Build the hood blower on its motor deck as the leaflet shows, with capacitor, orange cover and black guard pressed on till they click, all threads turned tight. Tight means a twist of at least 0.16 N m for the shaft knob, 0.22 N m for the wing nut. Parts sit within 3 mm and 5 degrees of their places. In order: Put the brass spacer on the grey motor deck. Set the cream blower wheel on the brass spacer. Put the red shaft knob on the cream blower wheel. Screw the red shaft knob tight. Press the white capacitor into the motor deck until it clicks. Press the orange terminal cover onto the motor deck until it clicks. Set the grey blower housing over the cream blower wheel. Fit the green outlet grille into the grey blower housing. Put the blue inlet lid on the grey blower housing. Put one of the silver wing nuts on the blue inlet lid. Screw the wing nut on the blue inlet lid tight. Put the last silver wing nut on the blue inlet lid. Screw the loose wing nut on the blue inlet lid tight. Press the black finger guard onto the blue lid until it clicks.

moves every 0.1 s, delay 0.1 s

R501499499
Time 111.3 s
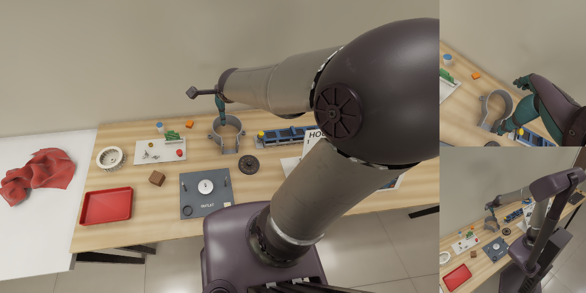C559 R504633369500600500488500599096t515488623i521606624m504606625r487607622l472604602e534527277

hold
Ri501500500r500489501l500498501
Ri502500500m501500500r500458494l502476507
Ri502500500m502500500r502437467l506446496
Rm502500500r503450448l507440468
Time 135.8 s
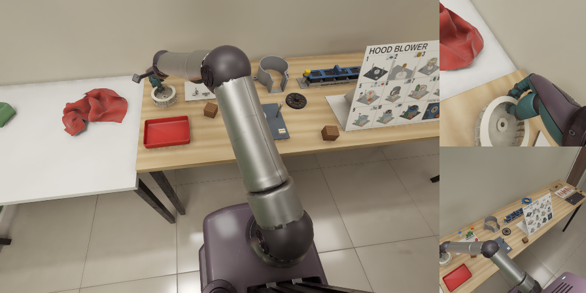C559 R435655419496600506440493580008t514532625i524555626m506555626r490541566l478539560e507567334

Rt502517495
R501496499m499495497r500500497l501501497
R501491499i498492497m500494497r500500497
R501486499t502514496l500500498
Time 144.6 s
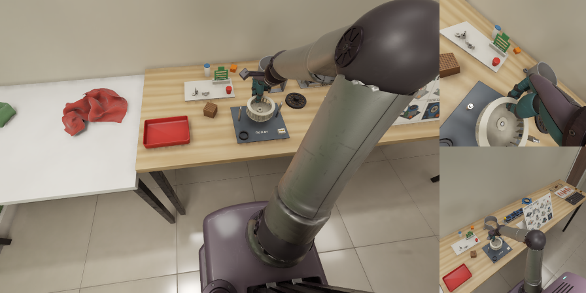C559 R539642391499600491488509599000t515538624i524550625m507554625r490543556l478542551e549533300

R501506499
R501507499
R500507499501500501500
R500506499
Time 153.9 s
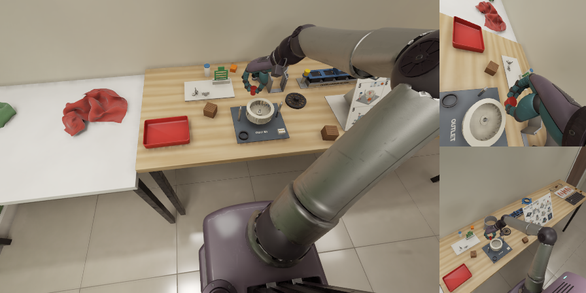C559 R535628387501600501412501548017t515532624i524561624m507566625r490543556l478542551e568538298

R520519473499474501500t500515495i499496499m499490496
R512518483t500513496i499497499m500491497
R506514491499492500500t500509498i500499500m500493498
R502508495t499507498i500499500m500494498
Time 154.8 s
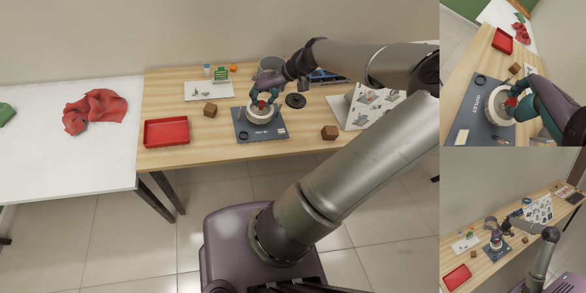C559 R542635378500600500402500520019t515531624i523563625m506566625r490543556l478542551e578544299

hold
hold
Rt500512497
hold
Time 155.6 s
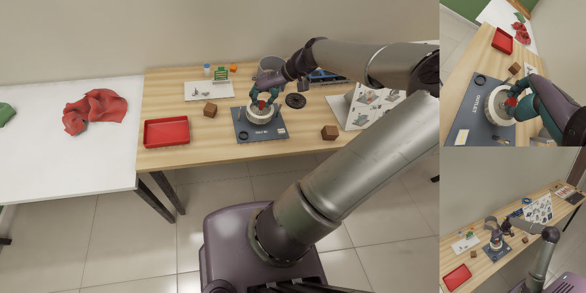C559 R542636378500600500402500520018t515531624i523562625m507566625r490543556l478542551e578544299

R498509498t499508498i500499500m500493498
R499507499m500494498
R499506499t499506498i500500499
R500505499i500501500r500500501l500500501
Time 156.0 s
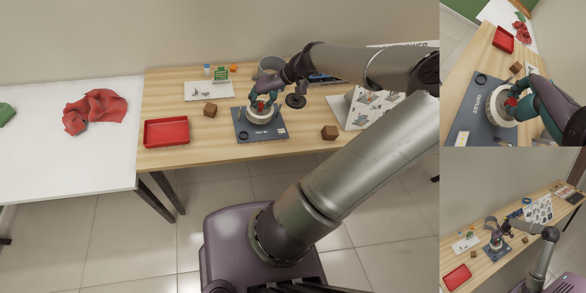C559 R541639378500600500402500520018t515531624i523563625m506566625r490543556l478542551e579544299

R500505499t499505498m500495498
R500504499t500508498i500497499m500493497
Rt500513497i499494499m500491497
Rt501518494i499493498m500490496
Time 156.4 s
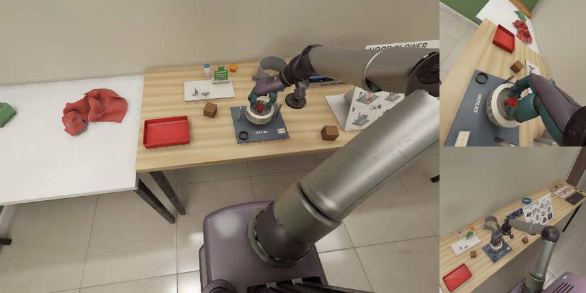C559 R541640378500600500402500520019t515530624i524563625m506565625r490543557l478542552e580545300

Rt501522493i499493498m499488496r500500499
Rt501521493i499494498m499489496l501500499
Rt501519494i499495498m499490496
R499500499500502500500t501516495i499497499m500491497
R499500500500512500500t500515496m500492497
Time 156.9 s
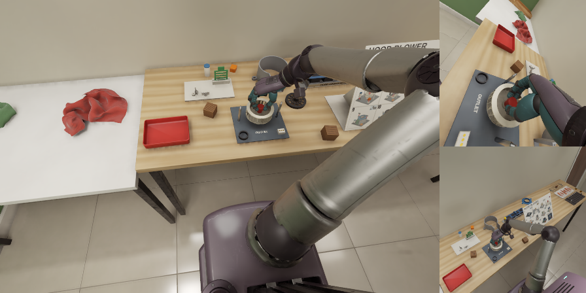C559 R541640378500600500402500520017t515531624i523561624m506565625r490543556l478542551e580545300

R498500500500526500500t500514496
R497500500500545500500i500497499
R497500500500558500500t500513496i500498499
R497500501500565500500m500493498
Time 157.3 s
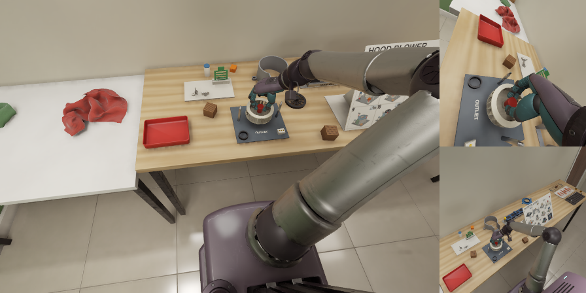C559 R540640378500600500413500550018t515530624i523561624m506565625r490543556l478542551e576541296

R498501501501564500500
R499501501501553500500t501515496
R499500500501540500500t501517495i499497499m500492497
R499500500501529500500t502517495m500491497
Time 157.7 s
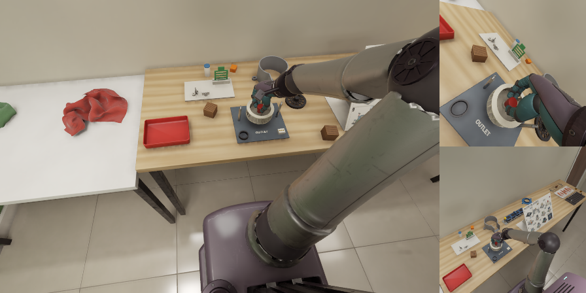C559 R540641379500600500463501593018t514530624i523561624m506565625r490543556l478542551e559532289

R500500500501524500500
R500501500500522500500e468495499
R500501500500522500500
R500501500500522500500
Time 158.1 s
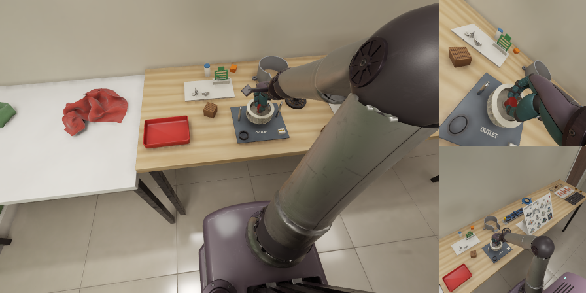C559 R540641379500600500490500599017t514531624i523561624m507565625r490543556l478542551e546529287

R499500500500522500500e464499501
R500500500500521500500
R500500500500521500500
R500500500500522500500e467503502
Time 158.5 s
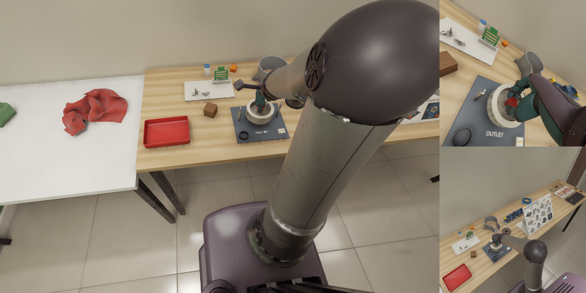C559 R540641379500600500514500599017t514531624i523561624m507566625r490543556l478542551e535529287

R500500500500522499500
R500500501500522499500t503515495e473504503
R500501501500527499500
R501501501500538500500
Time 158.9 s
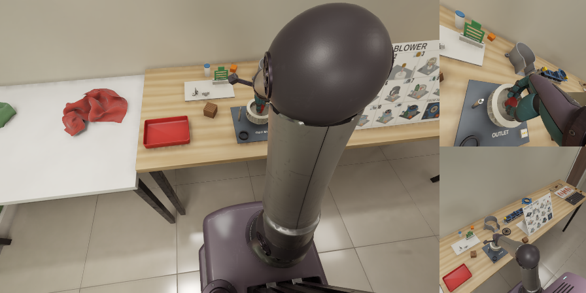C559 R540641380500600499541501591017t514531624i523561624m507566625r490543556l478542551e523530288

R501500501500550500500t503516495m499489496e454515515
R502500502501561499500t503517495i500495499
R503500502501567499500t503518494m499488495e454526531
R503500501500571499500
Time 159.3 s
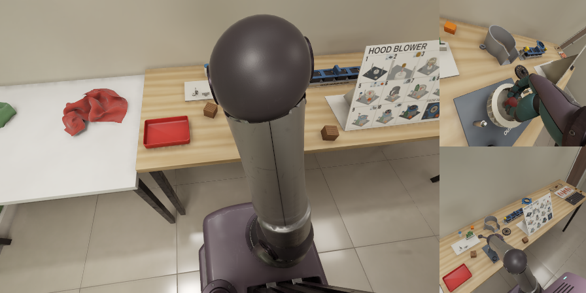C559 R541641380500600499581501559017t515531624i523561624m506566625r490543556l478542551e512533292

R503500500500572500500m500489496
R503500500500572500500t502517495i499497499m500490496
R503500499500572500500t502516495
R503500498499572500500t502515496
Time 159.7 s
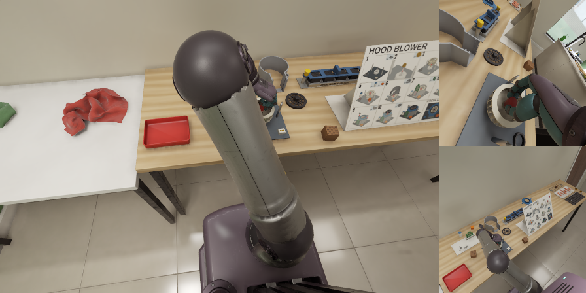C559 R542641381500600500598500482017t515532624i524561625m506566625r490543556l478542551e500544305

R503500498499570501500t502514496i499497499m500490497
R502500498499561501500
R502500498499548501500t501510497i500498499m500493497
R501500498500530501500t500503499i500499500m500497499
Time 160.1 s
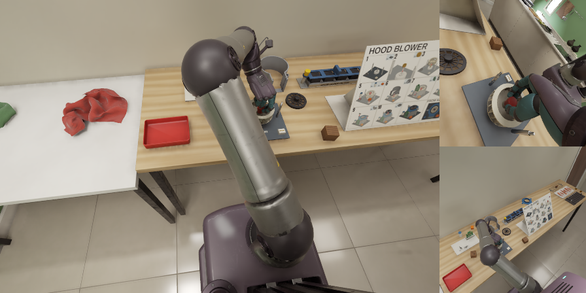C559 R542641380500600500560500420017t516532624i523562625m506566625r490543556l478542551e499556320

R501500498500515501500t500499500i500501500m500501500
Rt500497500i500503500m500503500
Rt500495500i500505500m500505500
Rt499493500i500507500m500505500r500499502l500500503
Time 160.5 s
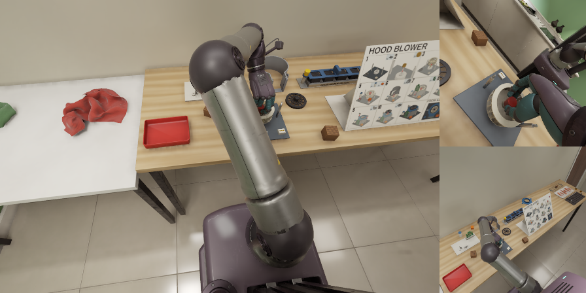C559 R542641380499600500543500410022t516529624i524564625m506568625r490543556l478542551e501559325

R501500499m500501500r500498506l500499503
Rt500497500r500500505l501498506
R501500499500498500500r500500503l500499503
R498499498500488500500r500500502l500500503
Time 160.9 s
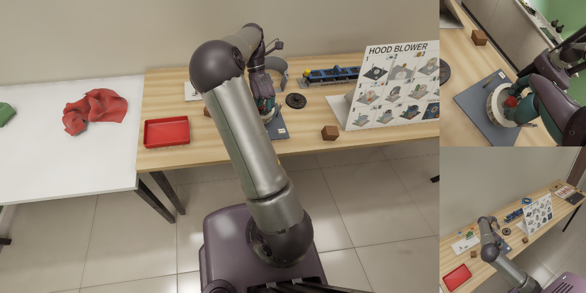C559 R542641380499600500543500410032t515523624i524570625m506571625r490541561l479540556e501559325

R496499497500474500500r500500502l500500502
R496499497500456500500r500500502
R498499497500441500500r500500502
R500499498500431500500l501500501
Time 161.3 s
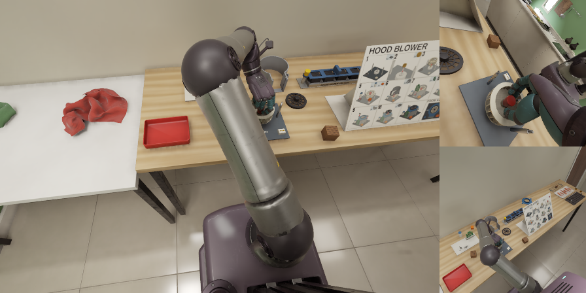C559 R541641379499600499569500428033t515523624i524570625m506571625r490541564l478540558e499556321

R501499499500427500500
R501499499500426499500r500499501l500499501
R501499499501426499500l500499501
R500500498501425500500r500499501
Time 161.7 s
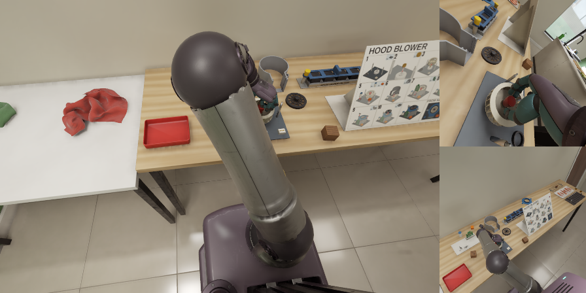C559 R542641379500600499600500500033t515523624i524570625m506571625r490541565l479539559e500544305

R500500498501427500500
R500500498500435500500
R500499498501445500500
R501499498501452500500
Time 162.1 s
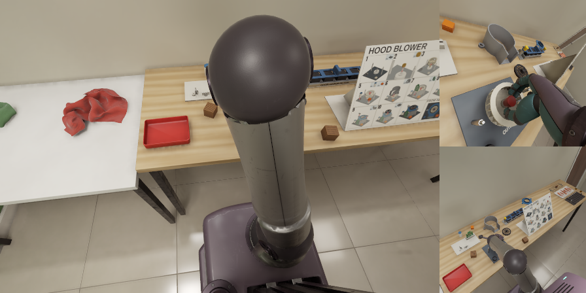C559 R541641379500600499570501572033t515523624i524570625m506571625r490540566l479539560e512533291

R501499498501460501500
R502499499501468500500
R502498500501474500500e533495497
R502498500501478500500
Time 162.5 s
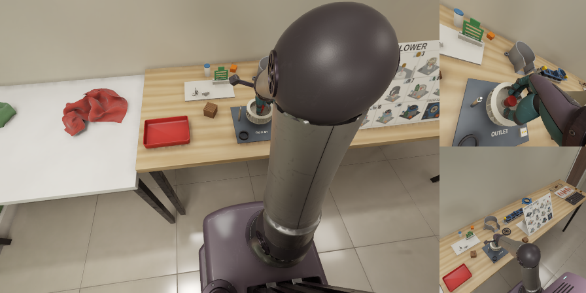C559 R541641379501600499532500595033t515523624i524570625m506570625r490540566l479539560e526529288

R501499499500479500500
R501499499500479500500e534499499
R501499499500479500500
R501499500500477500500e537502500
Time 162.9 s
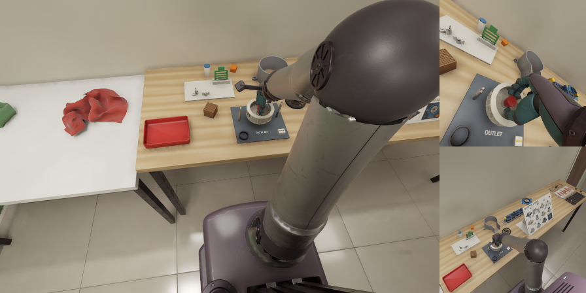C559 R541641379501600500505500600033t515523624i524570625m506570625r490540566l479539560e539529287

R501499499500475500500e539504500
R501499500500473501500e539505501
R501499499501473501500
R501499500501472501500
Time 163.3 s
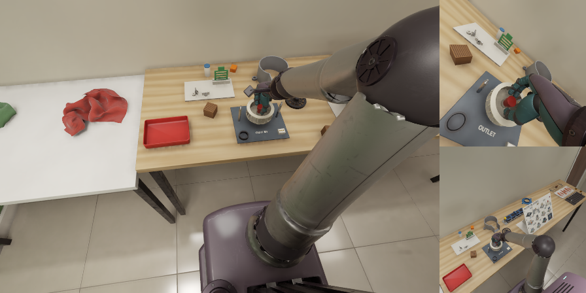C559 R541641379501600499480501598033t515523624i524570625m506571625r490540566l479539560e549529287

R501499500501468500500
R501499500500455500500
R501499500500441500500e556527522
R501499500500431501500
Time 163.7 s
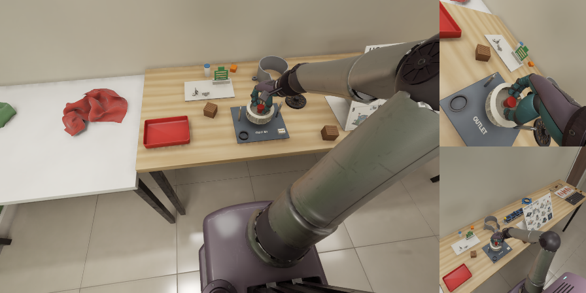C559 R541641379501600500443501582033t515523624i524570625m506570625r490540566l479539560e562533289

R502499500500427501500
R501500500500426501500
R501501499500426500500
R501501499500426500500
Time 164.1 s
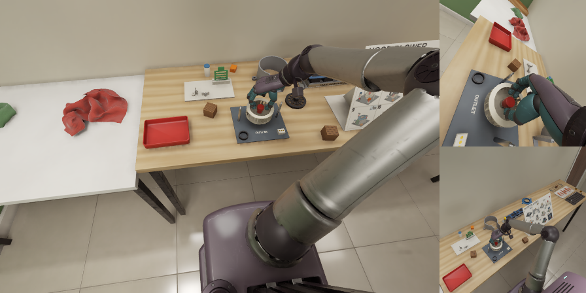C559 R541640380500600501401500514033t515523624i524570625m506570625r490540566l479539560e579545300

R500501499500426499500
R500501499499426499500
R499500500499429499500t500505500i500497500m500496500
R499500500499439499500
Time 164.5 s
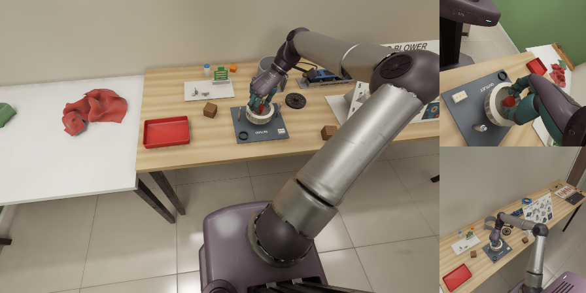C559 R541641379499600501423500436032t515523624i524570625m506570625r490540566l479539560e582558317

R499500499499453499500m500495500
R499500499500472498500t499504500i500497500m500496500
hold
R500499499500496499500t500499500i500497500
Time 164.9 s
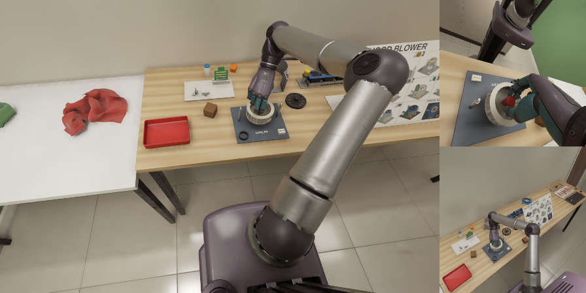C559 R541641379499600500464500407022t515528624i524566625m506565625r490540566l479539560e576564327

Rt500503499i499500500
R500500499t502522493i498491498m499490496r500501498l500501498
Rt504537483i498483494m499482491r500500497l501500497
Rt505538481i498481493m499481490r500500497l501501497
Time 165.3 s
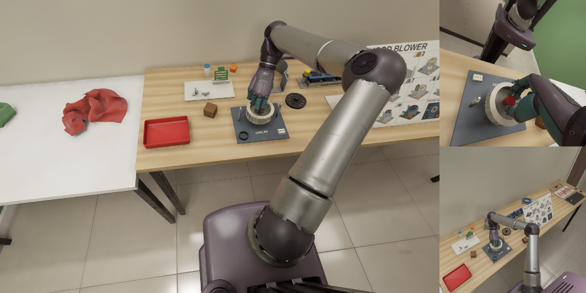C559 R541641379499600500466500406018t515531624i523565625m506563625r490541564l479539558e575564328

Rt504535483m500482491r500500497l501501497
R499500498t503529488i497485495m500485493r500500497
Rt503528489i498486496m500486494r500500497l500500498
Rt502523492i498489497m499488496r500500497l500500498
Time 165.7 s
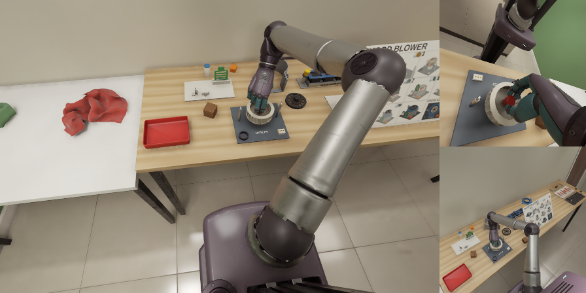C559 R541641379499600500466500406018t515532624i524565625m506563625r490540561l479540555e575564328

Rt501518494i499492498m499491497l500500498
Rt501513496i499494498m500493497r500501497l500501498
Rt500509497i499496499m500495498l500501498
Rt500508498i499497499m500496498
R500500499500508500500t501511497i499495499m500495498r500501499l500501499
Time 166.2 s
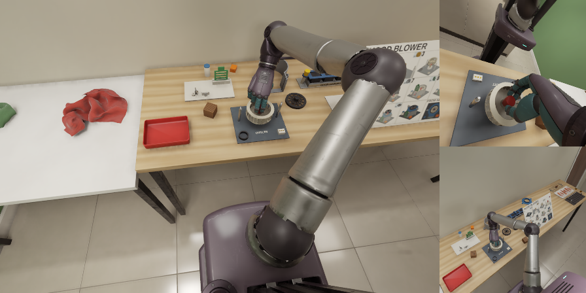C559 R541641379499600500466500406019t515530624i524565625m506563625r490541557l478541552e575564328

R500500499500521500500t501518495i499492498m500492497
R500500498500539500500t502521493i498491497m500490496r499502499
R500500498501556500500
R500500498500567500500m499491496
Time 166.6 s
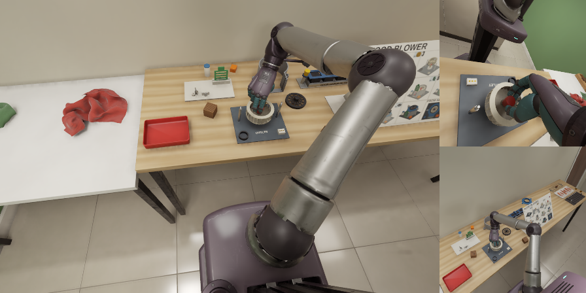C559 R541641379500600500442500418018t515530624i524564625m506563625r490543556l478542551e577563325

R500500498500572500500i499492498
R500500498500574501500t503521493
R500500498500575501500
R499500498501575501500
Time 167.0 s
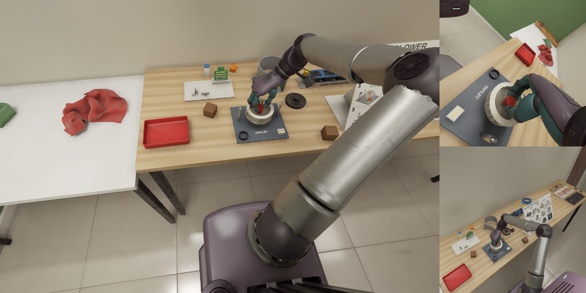C559 R541641379500600500401500485018t514530624i524564625m505562624r490543556l478542551e582553311

R499500498500575500500
R499500498500575500500
R499500498500574500500t503519494i499493498m500492497
R499500498501564500500
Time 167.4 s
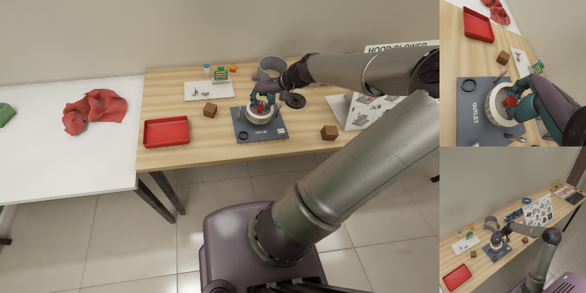C559 R541641379500600499423501564018t514530624i524564625m505562624r490543556l478542551e573540295

R499500498501549500500m500493498
R499500498501536500500t504518495i499494498
R499500498501529499500t504517495
R499501498500527499500t504516495
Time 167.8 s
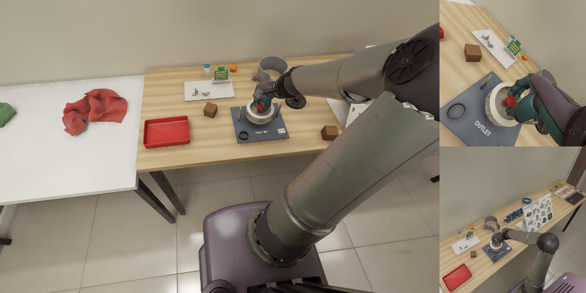C559 R541641379500600500469500595018t514531624i524564625m505563625r490543556l478542551e557531288

R498501498500526499500t504515495e461494498
R498501499500524500500t504515496
R498501499500522500500
R498500499500521500500t504517495i499493498
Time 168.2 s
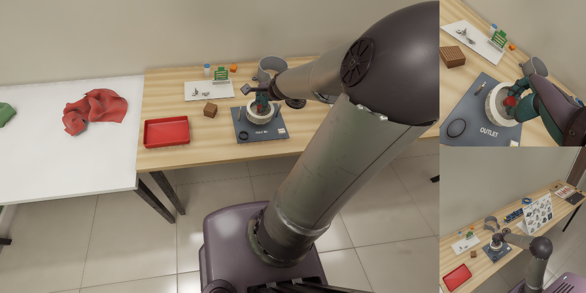C559 R541641379500600500498500600018t514531624i524564625m505563625r490543556l478542551e544529287

R498500499500521500500e463500500
R499500499500521499500
R499501499500521499500e468502501
R499501499500522499500t505516495
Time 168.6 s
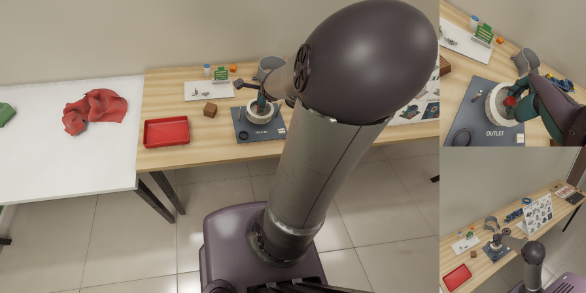C559 R541641379500600500522500598018t514531624i524564625m505563625r490543556l478542551e532529287

R499501499500528499500
R498500499500534499500e458508505
R498500500500540499500
R499500500500549499500
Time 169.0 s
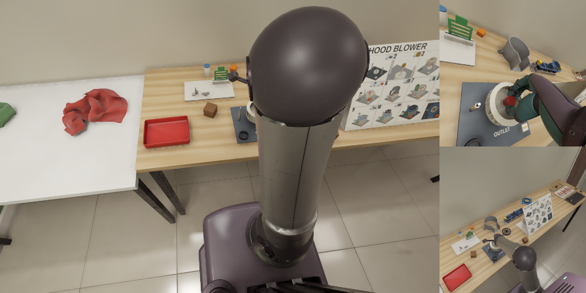C559 R541641379500600499552501585018t515531624i524565625m505563625r490543556l478542551e521530288

R499500500500559499500t504516495i498491498m501491497
R499500500500568499500
R498500500500572499500
R498500501500574500500
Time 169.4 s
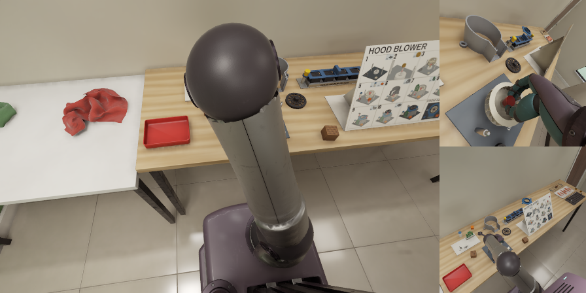C559 R542641379500600500597500525018t516531624i523565625m507563625r490543556l478542551e502539297

R499500501500574500500t502515496i499493498m499493497
R499501501499574500500t502513496m499494497
R499501500499574500500t502512497i499494498
R500501500499567501500t503511497m500494498
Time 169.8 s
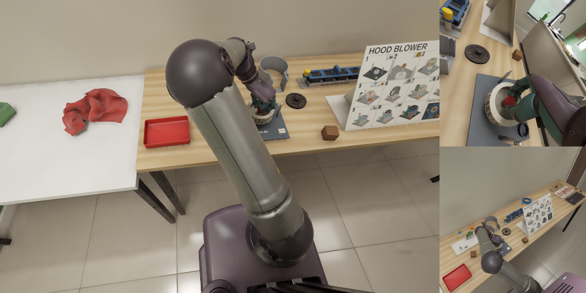C559 R541641379500600500583500445019t515531624i524565625m506563625r489543556l478542551e495553314

R500500500499556501500t503512497
R500500500499538501500t501506498i499497499m500497499
R500500499499521501500t499500500i500500501m500501500
Rt499498500i500502500m500502500
